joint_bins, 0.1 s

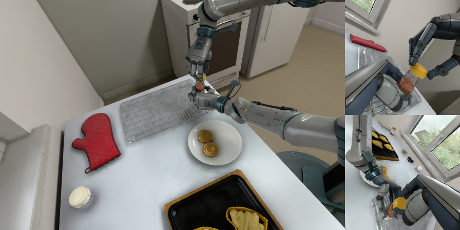R joints 97 2 79 37 -29 -74 -29, 661 80 933, 0 0 -100, 22 98 0, 30, tips 16 22 122, 21 65 123, 3 68 123, -12 60 119, -28 62 108. L joints 90 42 54 93 -48 42 24, 679 74 855, 48 -83 -28, -87 -48 -6, 34, tips 15 -19 122, 21 -68 123, 4 -68 123, -12 -69 120, -28 -64 108. Torso joints 744. Camera 502 616 1352, 35 -56 -75, -92 -37 -15

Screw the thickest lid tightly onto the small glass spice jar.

128 128 128 128 128 128 128 42 128 128 128 128 128 128 128 128 128 128 128 128 128 128 128 128 128 128 128 128 128 128 53 128 128 128 128 128 128 128 128 128 128 128 128 128 128 128 128
